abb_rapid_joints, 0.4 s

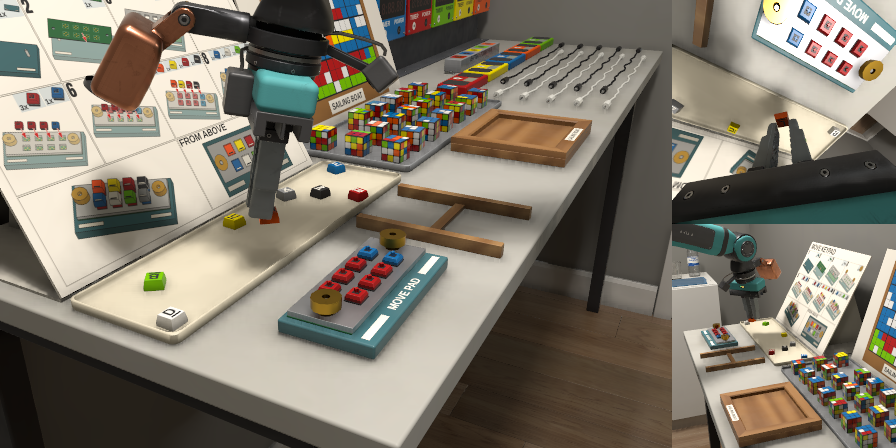R joints -49 8 100 4 60 -19, 520 544 70, 8 19 -98, -91 41 0, 15. Camera 20 819 293, 74 -54 -40, -59 -81 -1
MoveAbsJ [-48.7,8.2,100.1,4.1,60.2,-18.7], vmax, fine, tool0;
g_MoveTo 15.5;

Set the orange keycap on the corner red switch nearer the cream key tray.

MoveAbsJ [-58.0,3.7,106.3,-7.0,59.5,31.5], vmax, fine, tool0;
g_MoveTo 13.4;
